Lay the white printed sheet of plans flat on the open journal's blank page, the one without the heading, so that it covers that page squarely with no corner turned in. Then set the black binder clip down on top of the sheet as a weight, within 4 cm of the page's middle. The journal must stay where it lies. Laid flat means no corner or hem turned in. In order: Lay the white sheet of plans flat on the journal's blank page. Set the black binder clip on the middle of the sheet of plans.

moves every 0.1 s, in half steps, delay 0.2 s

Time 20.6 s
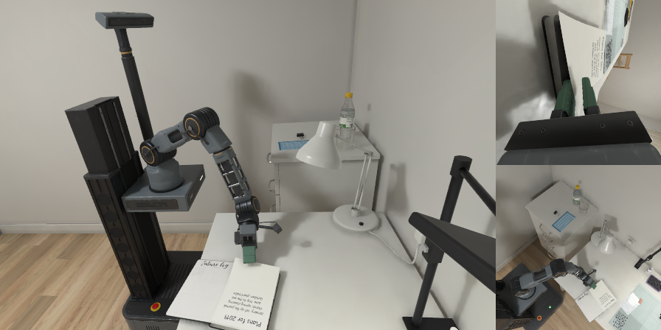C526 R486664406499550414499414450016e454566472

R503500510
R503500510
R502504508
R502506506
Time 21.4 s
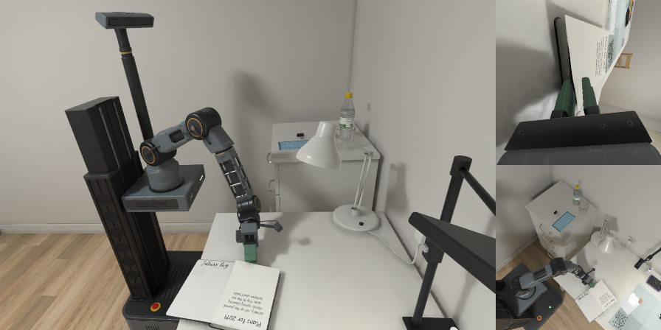C526 R487666409499550414499414450016e455567473

R501502504
hold
hold
R504494511
R505484524
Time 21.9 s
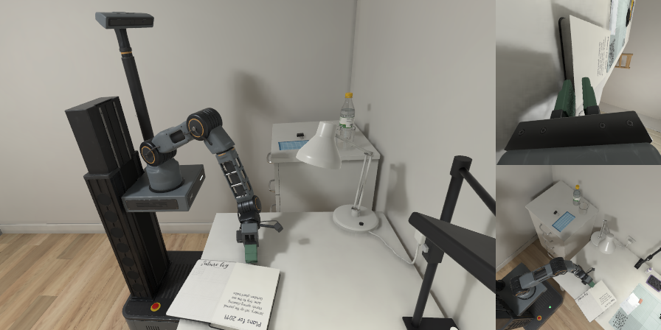C526 R488666410499550414499414450016e455567473

R506464527
R507446521
R505434515
R502438508
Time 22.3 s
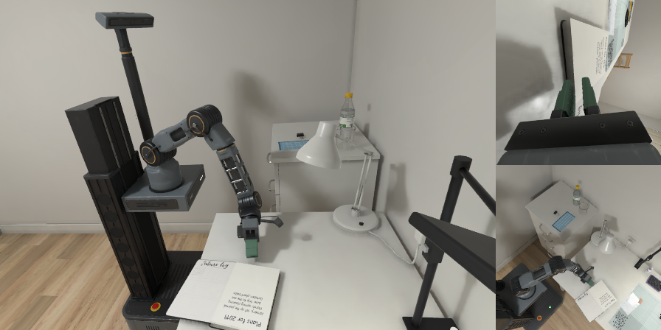C526 R489661414499550414499414450016e454561478

R501460502
hold
hold
R500500500
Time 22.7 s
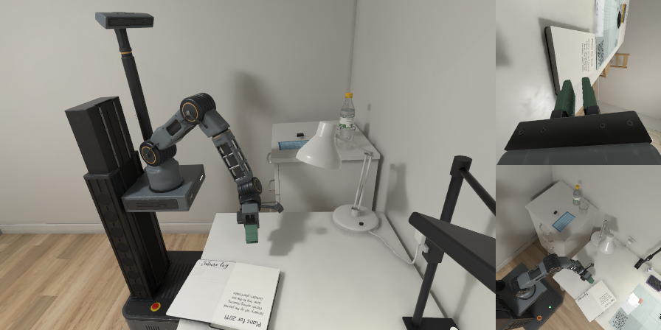C526 R489650416499550414499414450016e451554480

R501498502500500500529
R504492511504494499500
R507484523508488498500
R509472537513480494500
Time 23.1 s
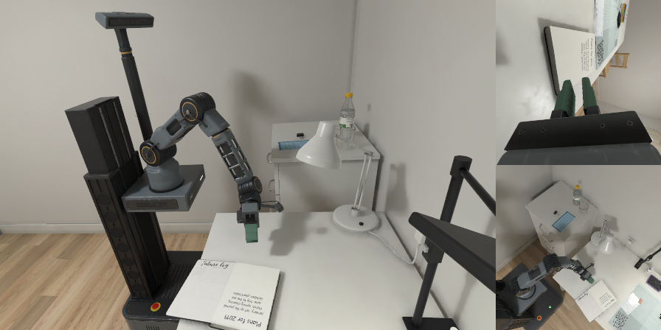C526 R490649418502552415500415448016e450553481

R512462551518474492500
R513456561522472489500
R516452564522470489500
R517450568520470490500
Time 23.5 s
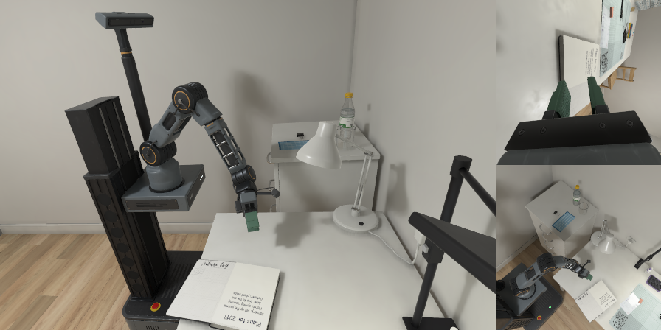C526 R492641429521562424505422438045e441542487

R518448572519470488500
R520446578521468485500
R519444580519468488500
R519446582519470488500
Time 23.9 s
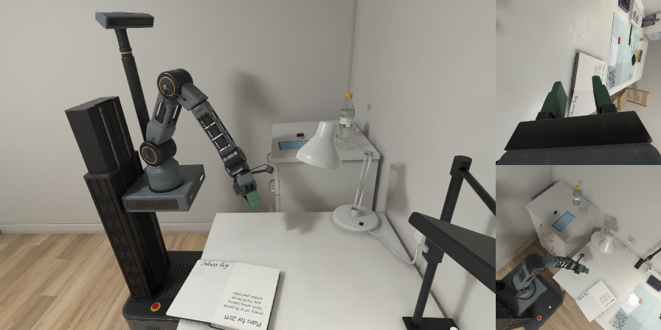C526 R496631443540568439513429431045e428532495

R524448583519470488500
R526448584521468487500
R527450586522468489500
R529454587520468492500
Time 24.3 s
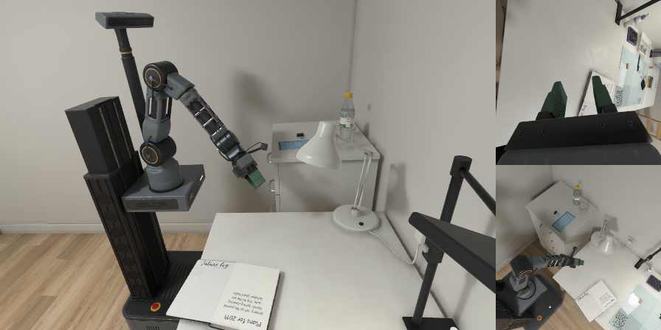C526 R501620461559570460523438425045e415526502

R532458589521468493500
R534460588522468495500
R536462589522468497500
R539466591523468499500
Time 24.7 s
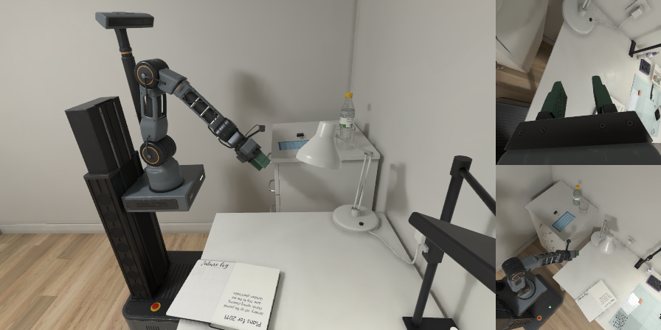C526 R507611480569571486538447424045e409524506

R541470592523468501500
R543474591522468504500
R547478590523468505500
R550482591521468506500
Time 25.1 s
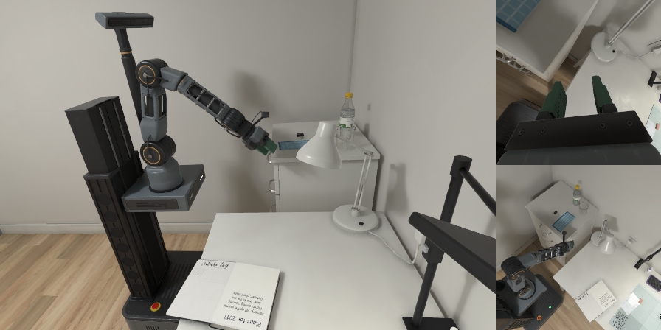C526 R517604502567572517559462429045e411525507

R551486591519468509500
R551490591520468511500
R554494592520468511500
R556496592518468511500
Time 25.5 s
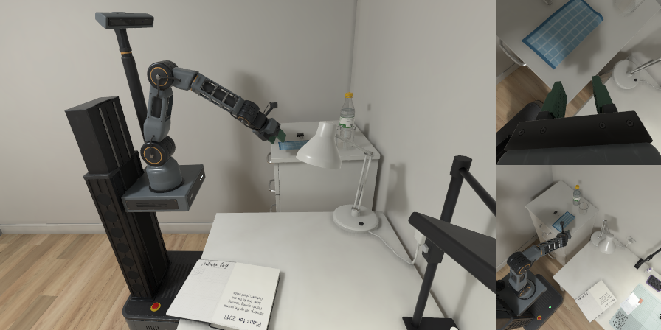C526 R527601522555572542577476440045e423528507

R556498592518468511500
R558502591517468514500
R558504591517468514500
R555506590516468512500
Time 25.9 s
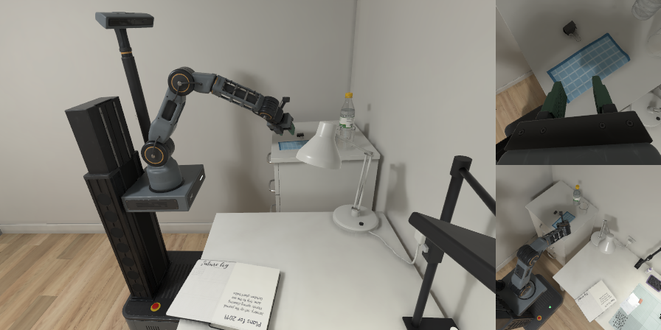C526 R539601541536570562591491459045e440537510

R552506584514470510500
R544506574511472507500
R536506562509476503500
R528506548509482501500
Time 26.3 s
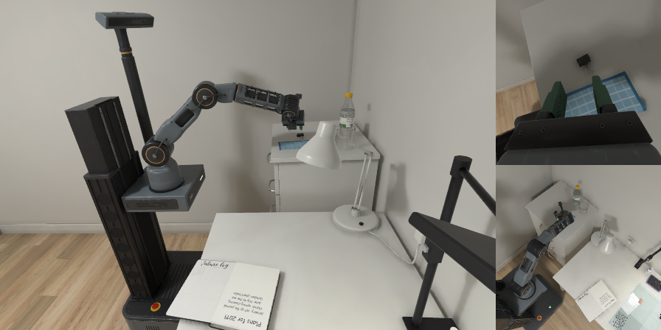C526 R550602558515566573598500479045e457554515

R521504535506486500500
R516502524504490499500
R511502515503494497500
R505502509
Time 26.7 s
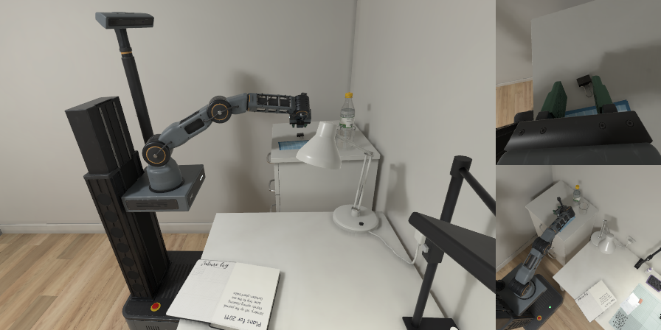C526 R554602565508564577599501488045e466568518

hold
hold
hold
R503520516
R507540529500498500500
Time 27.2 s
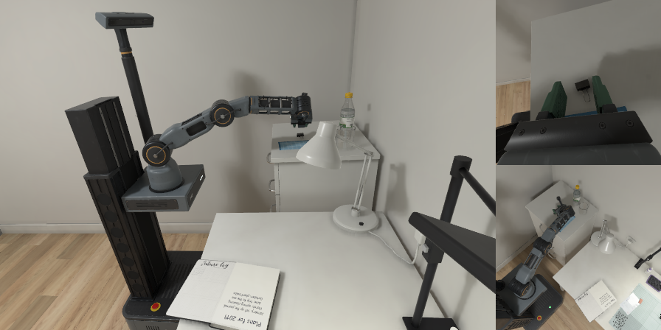C526 R555602566508563577599500490045e467570518

R507552536500496500500
R506550527
R502540518
R502528512
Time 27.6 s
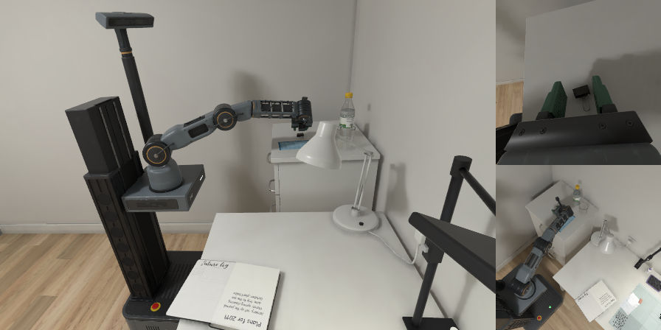C526 R556612572507563577600500491045e469578521

hold
R500504500
hold
hold
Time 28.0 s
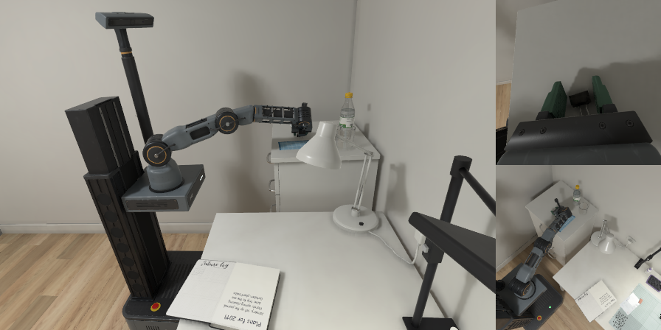C526 R556616574507563578600500491045e469579522

R500500500500500500460
R500500500500500500460
R500498500500500500460
R500498500500500500460
hold
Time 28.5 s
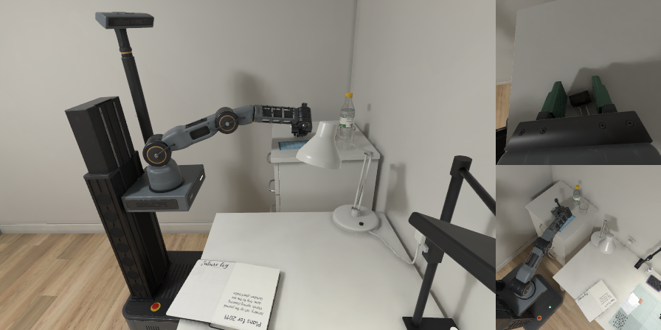C526 R556616574507563578600500491035e469579522

hold
hold
hold
R498478492
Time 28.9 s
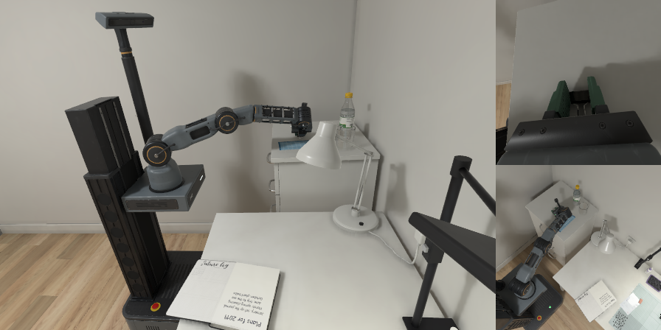C526 R556616574507563578600500491031e469579522

R495456485501500502500
R490442474
R484444467499502503500
R472456452499504504500
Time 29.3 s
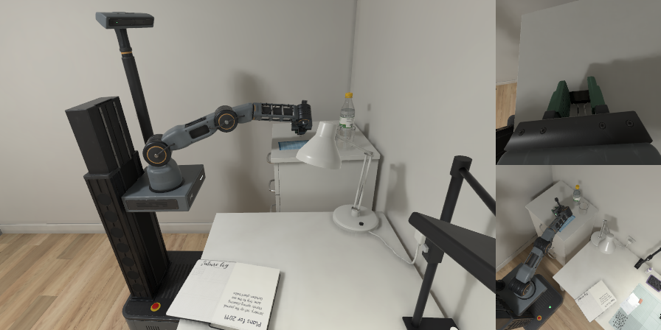C526 R555608571507563578600500491031e468574520

R461472437499508504500
R453484424499510504500
R445490419499512503500
R442494413498516501500
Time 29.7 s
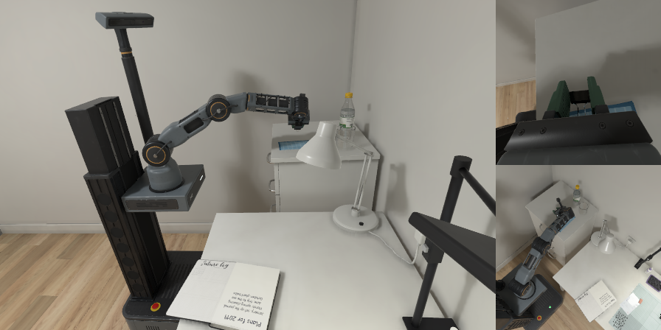C526 R549602560509563577599503486031e459557514

R440494410497518499500
R440496410497518499500
R440500410499518498500
R440502408500520500500
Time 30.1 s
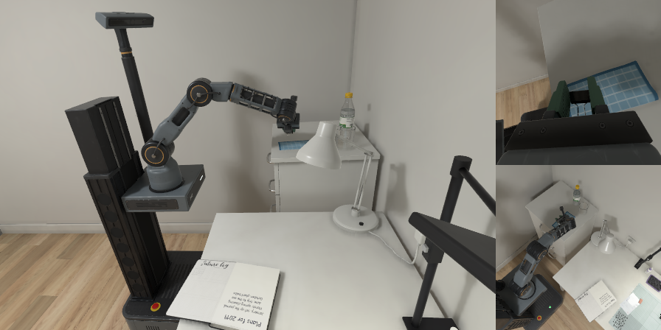C526 R534600539520563575596502472031e445541507

R440502408500522500500
R442504409499524498500
R444508408499524498500
R445510406500526500500
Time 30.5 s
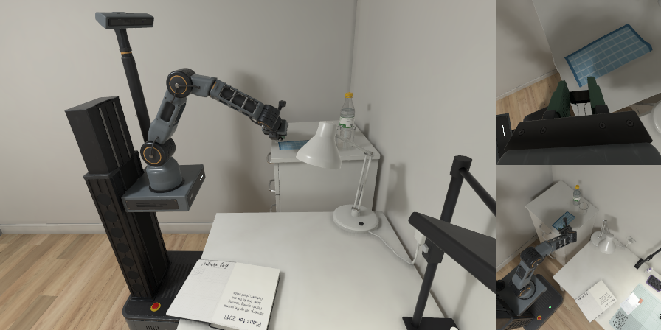C526 R520601519534562571590501457031e431532502

R447512403500528500500
R449516405500528500500
R453520402500528500500
R458524400498530501500
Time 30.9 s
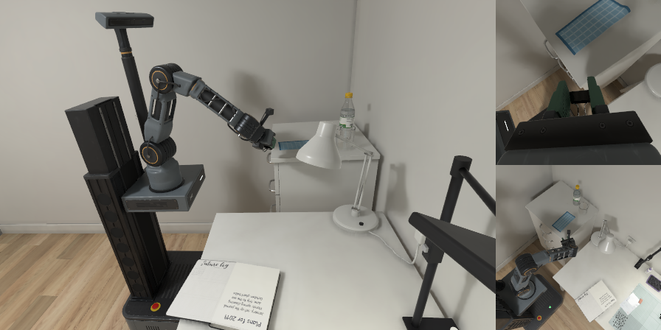C526 R508604499548562562579500439031e420528498

R462526399498530501500
R465530396500532500500
R467532395500532500500
R474534395498532501500
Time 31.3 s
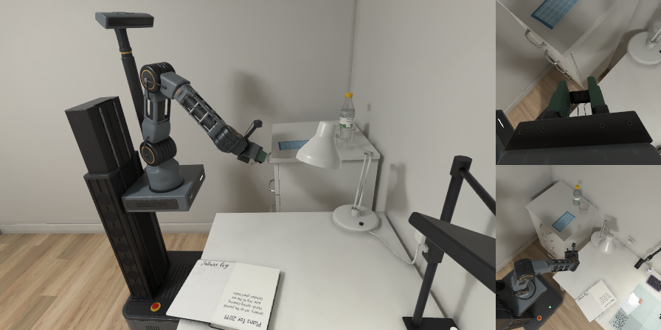C526 R499609477561562550563500423031e416528493

R478538396498532501500
R484542394499532503500
R487544393499532503500
R491544392500532500500
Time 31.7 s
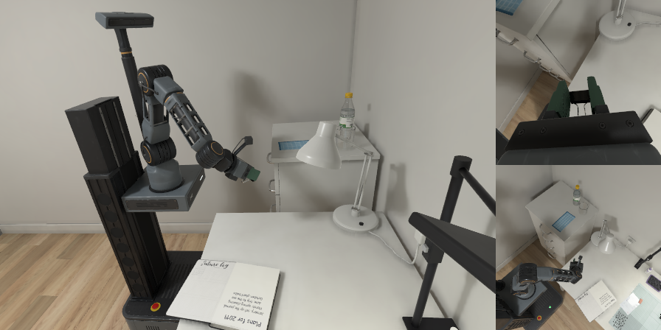C526 R493617455570562534544500410031e417530485

R493546391500532500500
R496546392499532503500
R498546392499532503500
R500548391498534501500
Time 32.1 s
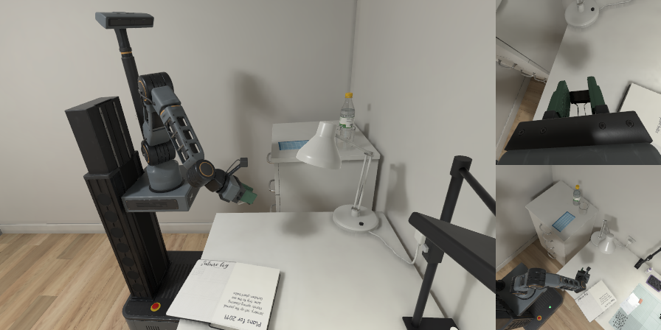C526 R491625435576563520524501403031e420537473

R500550391498534501500
R500550393498534501500
R500550393498536501500
R501552395497538499500
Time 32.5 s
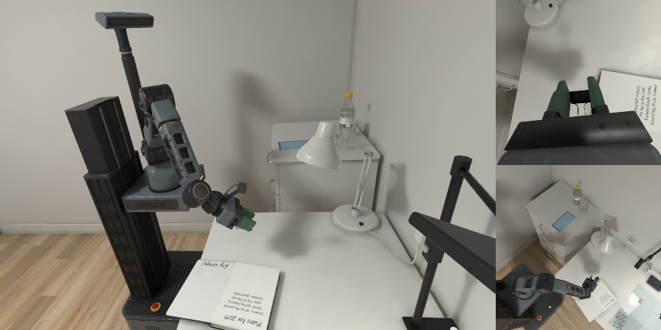C526 R491635412577563501501501400031e423546462

R500552399497536499500
R497560411500530500500
R497566430500522500500
R496566453499514498500
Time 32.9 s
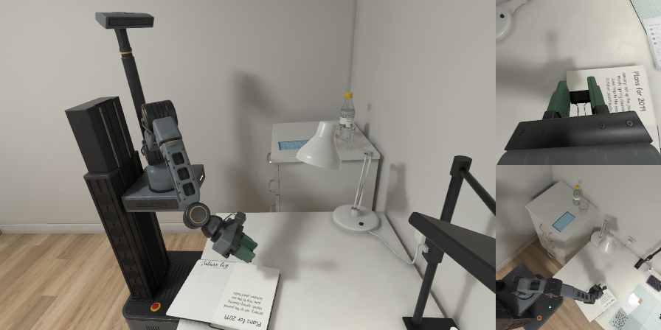C526 R490648388575563479473500404031e425558452

R493560471
R495546483
R498532488498500501500
R500516494
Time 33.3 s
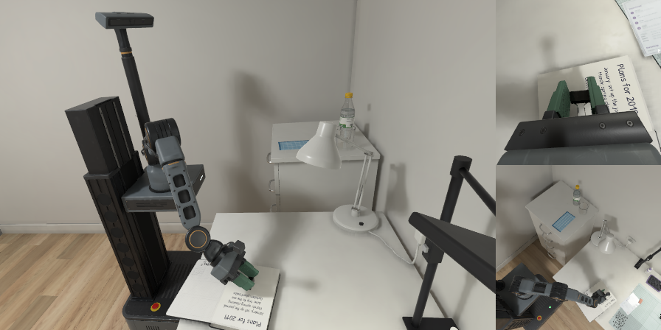C526 R488660381574563475467501405031e427569446

R499504498
hold
hold
hold
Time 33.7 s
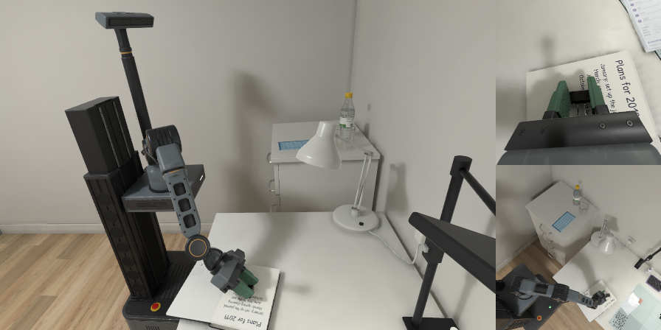C526 R488663380574563474467500406031e427571445

R500504500
R500506500
R500506500
R500504500
R500504500
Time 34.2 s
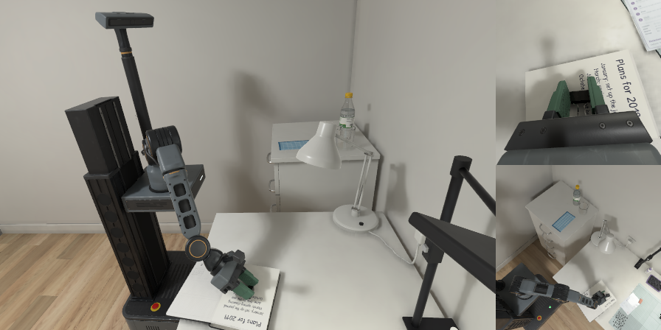C526 R488664380574563474467500405031e427571445

R500506500
R500500500
hold
hold
hold
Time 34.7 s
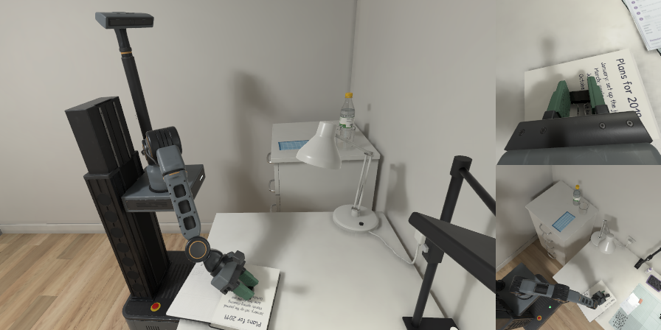C526 R488664380574563474467500405031e427572445

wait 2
R500500500500500500540
R500500500500500500540
R500500500500500500540
R500500500500500500540
R500500500500500500540
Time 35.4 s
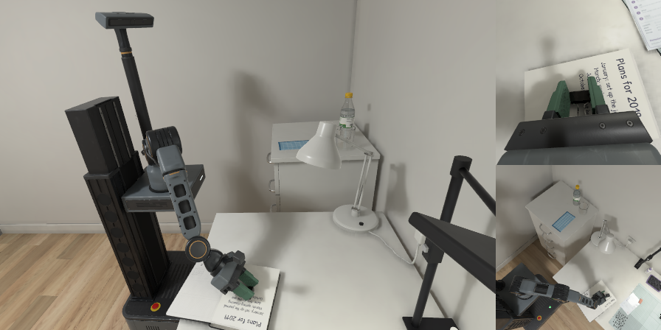C526 R488664380574563474467500405041e427572445

R500500500500500500540
hold
hold
hold
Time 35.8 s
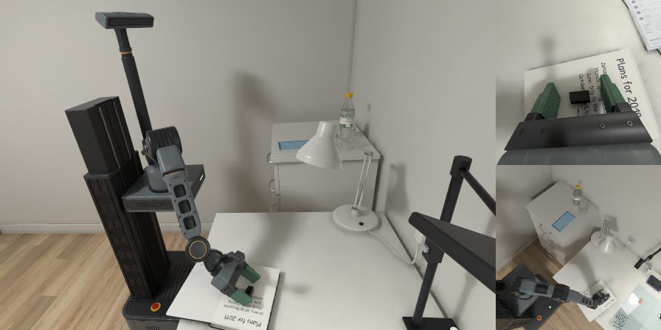C526 R488664380574563474467500405081e427572445

hold
hold
hold
R501496502
R497482503
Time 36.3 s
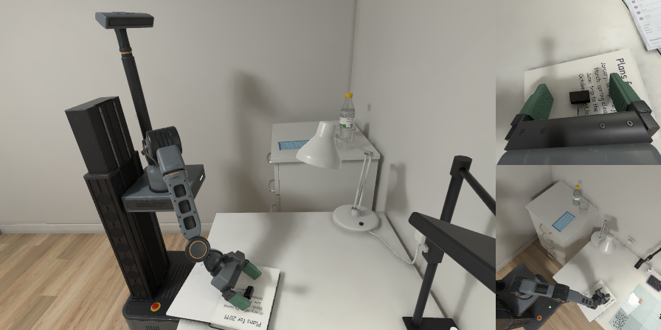C526 R488664380574563474467500405094e427572445

R490466503
R477444507
R462426512
R450420516
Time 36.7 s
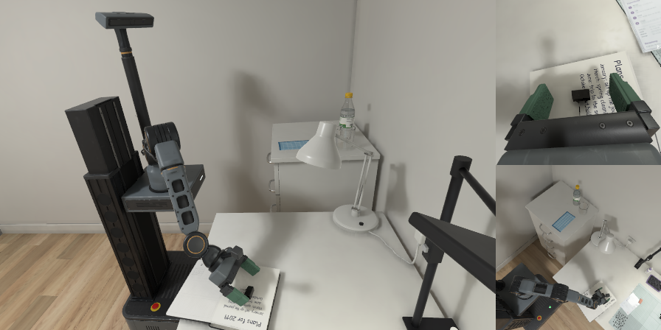C526 R485655381574563474467500406094e425565447

R445424517
R447432517
R452440515
R464454511
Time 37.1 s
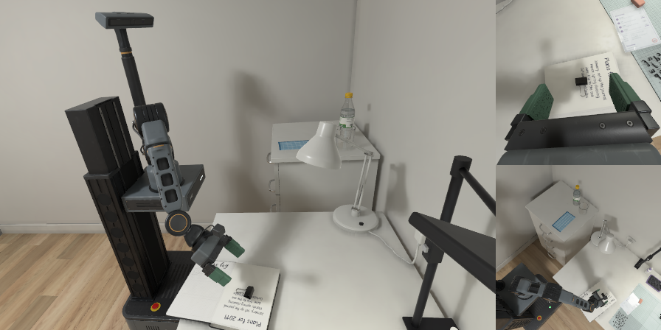C526 R473639385574562474467500406094e417551454

R473466508
R487480506
hold
hold
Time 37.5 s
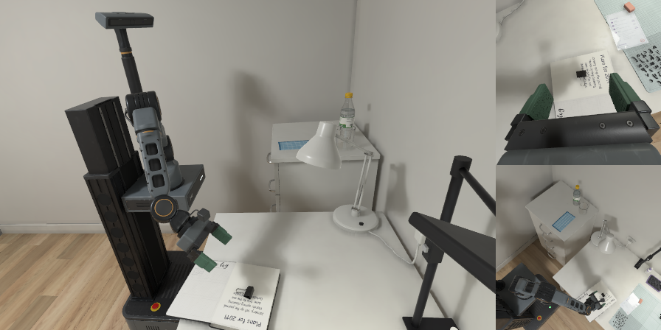C526 R468633387574563474467500405094e413545459

R499502498
hold
hold
hold
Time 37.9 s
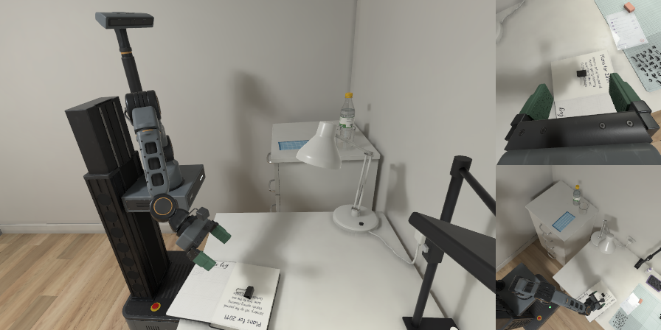C526 R468633387574563474467500405094e412545458

hold
hold
hold
hold
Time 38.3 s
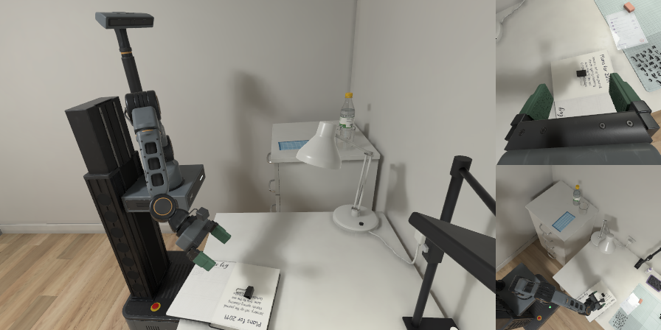C526 R468633387574563474467500405094e412545458

done
